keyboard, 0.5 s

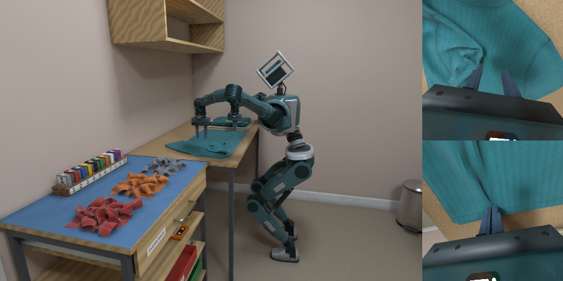R 181 479 2031, 1 100 0, -96 1 30, 2. L -68 414 1570, 1 100 0, -95 1 30, 41. Base. Camera 1303, -1 27 96, 100 2 0

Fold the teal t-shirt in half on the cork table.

R> a19 r31 w6 z30
